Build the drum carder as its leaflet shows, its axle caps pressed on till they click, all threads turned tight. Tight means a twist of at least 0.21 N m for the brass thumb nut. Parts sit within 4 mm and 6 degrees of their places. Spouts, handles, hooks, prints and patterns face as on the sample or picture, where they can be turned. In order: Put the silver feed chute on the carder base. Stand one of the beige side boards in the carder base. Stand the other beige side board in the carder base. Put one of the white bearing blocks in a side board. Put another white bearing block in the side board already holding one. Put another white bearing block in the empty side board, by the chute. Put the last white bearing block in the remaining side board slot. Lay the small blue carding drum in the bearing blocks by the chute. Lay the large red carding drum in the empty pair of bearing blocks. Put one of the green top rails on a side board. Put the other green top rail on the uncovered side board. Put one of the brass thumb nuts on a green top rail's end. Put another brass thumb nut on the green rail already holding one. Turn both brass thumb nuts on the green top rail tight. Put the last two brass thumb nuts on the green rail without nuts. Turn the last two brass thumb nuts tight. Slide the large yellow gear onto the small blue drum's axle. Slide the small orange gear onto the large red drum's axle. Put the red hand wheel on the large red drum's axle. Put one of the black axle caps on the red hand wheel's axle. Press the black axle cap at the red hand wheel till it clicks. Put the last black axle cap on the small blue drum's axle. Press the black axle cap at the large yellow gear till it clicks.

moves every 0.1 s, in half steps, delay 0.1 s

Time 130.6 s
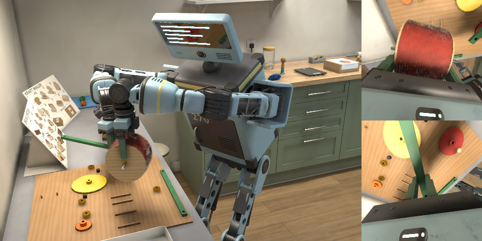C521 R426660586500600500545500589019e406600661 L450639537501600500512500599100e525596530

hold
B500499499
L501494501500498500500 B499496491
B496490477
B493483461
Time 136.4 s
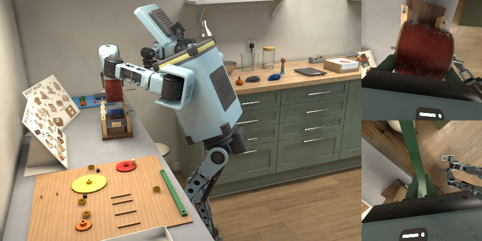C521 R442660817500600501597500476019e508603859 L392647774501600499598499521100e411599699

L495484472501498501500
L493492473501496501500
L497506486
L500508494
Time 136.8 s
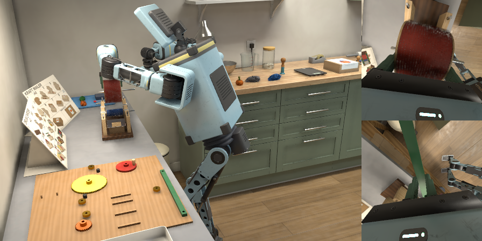C521 R442660817500600501597500476019e508603859 L391647769500600500597500522100e408599694

L501502499
hold
hold
hold
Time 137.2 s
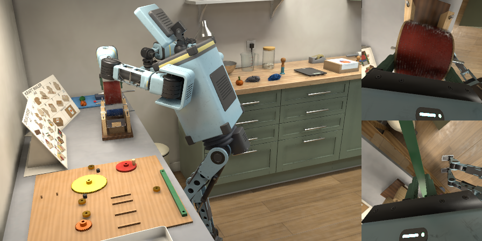C521 R442660817500600501597500476019e508603859 L391648769500600500597500522100e408600694

hold
L500500500
L500510500
L501524499
L501532499
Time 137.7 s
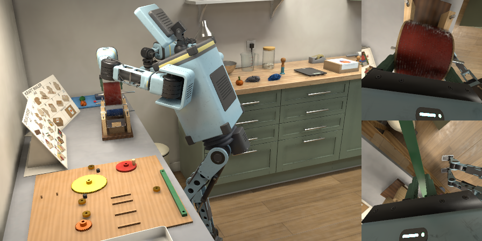C521 R442660817500600501597500476019e508603859 L391651769500600500597500522100e408602694

L503538500
L503538500
L500536500
L500532500
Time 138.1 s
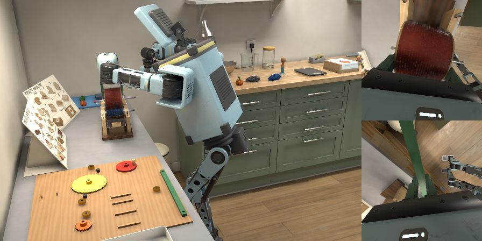C521 R442660817500600501597500476019e508603859 L391662769500600500597500522100e407606693

L503524500499500504500
L503514500497500511500
L503506500
L503504500
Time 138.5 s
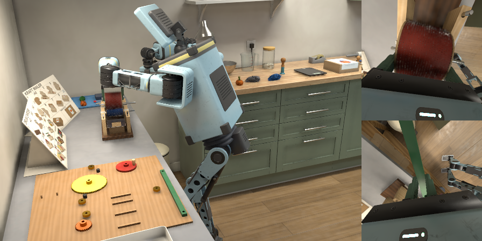C521 R442660817500600501597500476019e508603859 L391666769495600499597505522100e406608693

L503502500
L503500500
L504496499
L504496499
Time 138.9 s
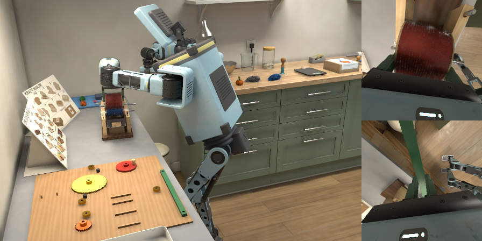C521 R442660817500600501597500476019e508603859 L392668769496600499597505522100e406609693

L501500499501500499500
L499504499501500496500
hold
hold
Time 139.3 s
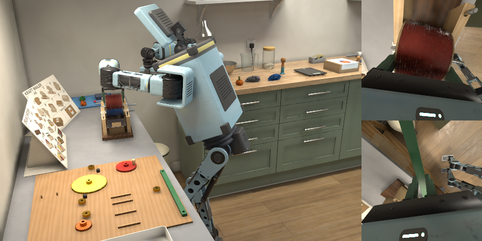C521 R442660817500600501597500476019e508603859 L391669769498600500597502522100e406610693

hold
L500500500500500497500
L499506499500500494500
L499504499
hold
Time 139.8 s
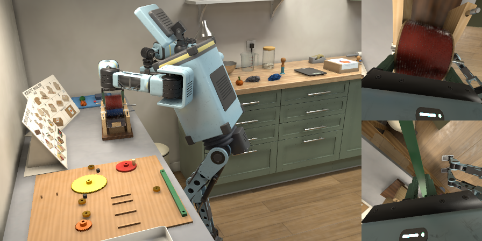C521 R442660817500600501597500476019e508603859 L391671769501600500597499522100e406612693

hold
L501502499500500500510
hold
hold
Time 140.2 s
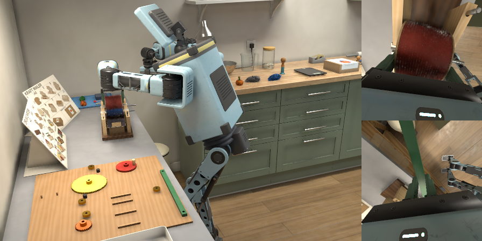C521 R443660817500600501597500476019e508603859 L391671769501600500597499522110e406612693

hold
L500498500
L500480500
L500462500
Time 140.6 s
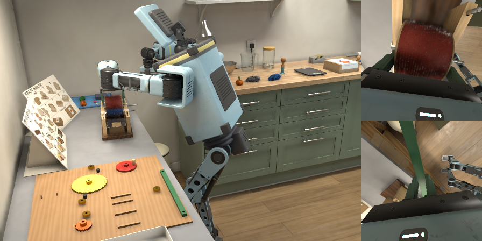C521 R442660817500600501597500476019e508603859 L391668769501600500597500522110e406611693

L500452500
L500452500
L501452499
L504452496500504500460
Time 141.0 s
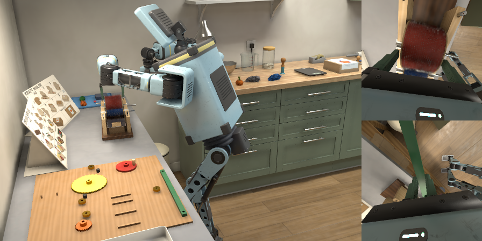C521 R442660817500600501597500476019e508603859 L391659769500600500597500522110e407606693

L513454479500516500460
L524460462500528500460
L536476445500534500460
L544494434500536500460
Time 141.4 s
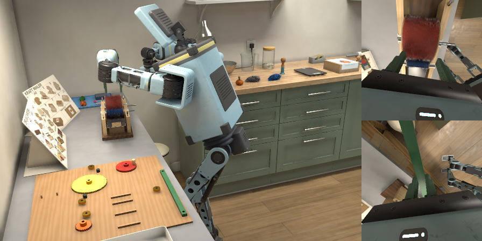C521 R442660817500600501597500476019e508603859 L396651761500600500600500505063e404602685

L547508428500536500466
L549514427499536499500e486502426
L549518427499536499500e489506429
L549520427499536499500e492510432
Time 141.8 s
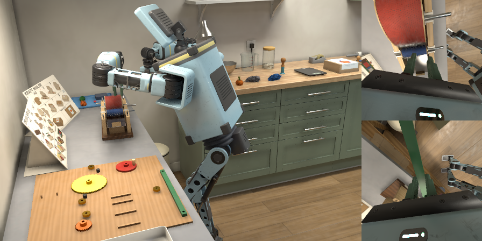C521 R442660817500600501597500476019e508603859 L407654746500600500598500478029e401602669

L549522427499536499500e495512432
L549518430501536499500
L549520430500538497500
R500500500 L546520430499536499500
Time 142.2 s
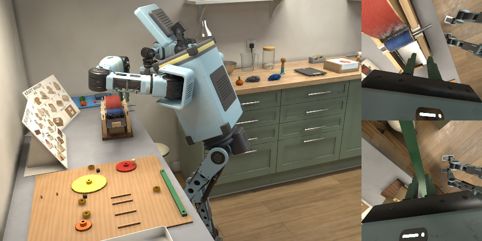C521 R442660817500600501597500476019e508603859 L417658730501600501588500452029e401605655

L540518438499530499500
L533514454500524500500
L519508473500514500500
L506502492
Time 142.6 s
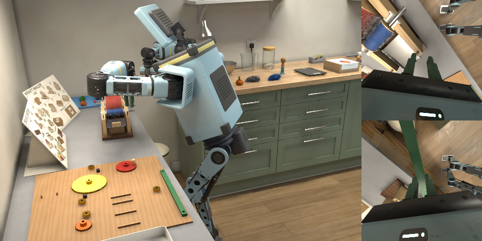C521 R442660817500600501597500476019e508603859 L424661720500600501578500437029e402607646

L500500500499500499500
hold
hold
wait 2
L497500500
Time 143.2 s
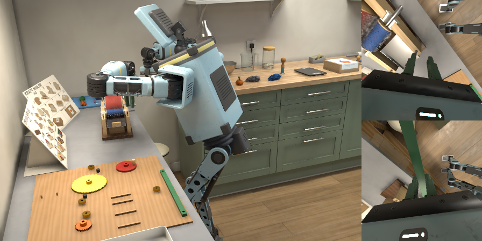C521 R442660817500600501597500476019e508603859 L424661720501600500578499437029e402607646

hold
hold
hold
B499502502
B497506509
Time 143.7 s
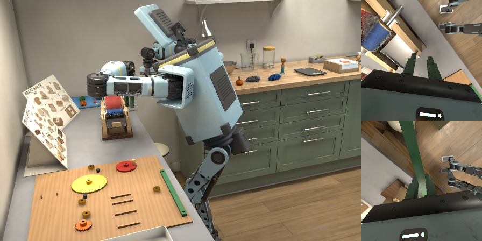C521 R442660817500600501597500476019e508603858 L424661720501600500578499437029e402607645

B493513518
B489520527
B486525535
B484529541
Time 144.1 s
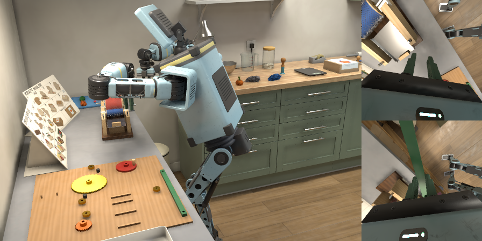C521 R435660799500600501599500485019e498603849 L425661701501600500583499445029e408607629

B482532545
B481534547
B481534547
B481532545
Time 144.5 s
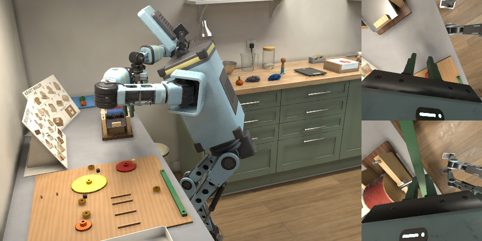C521 R428660774500600501600500497019e483603828 L430661675501600501589499455029e424607598

B483529542
B486525536
B489520528
B492514519
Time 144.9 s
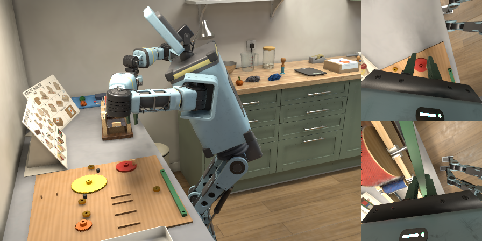C521 R424660749500600501600500509019e473603811 L438661651501600501594500466029e440607576

B496507510
hold
hold
hold
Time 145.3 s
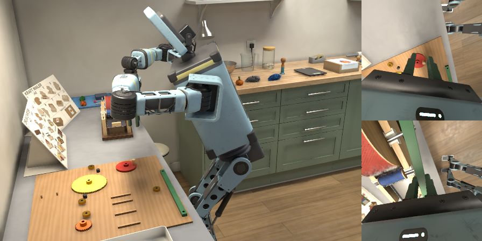C521 R424660747500600501600500510019e471603808 L439661650501600501594499467029e442608572

hold
L501500499
hold
hold
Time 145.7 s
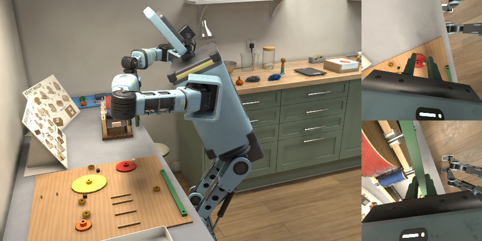C521 R424660747500600501600500510019e471603808 L439661650501600501594499467029e442607572

R489494474500494500500
R479492448500488500500
R475502435500484500500
R474518439500484500500
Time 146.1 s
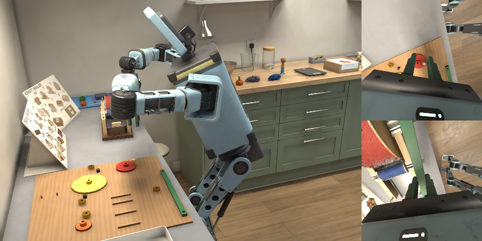C521 R419660737500600500598500519019e464602802 L439661649501600501594499467029e442607572

R475526460500488500500
R479524481
R489516494
R497508500
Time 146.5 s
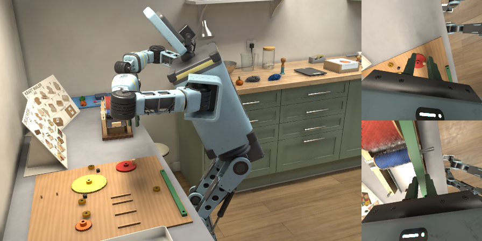C521 R416664733500600500597500522019e458603797 L439661650501600501594499467029e442607572

R500502500501500501500
hold
R500500500
hold
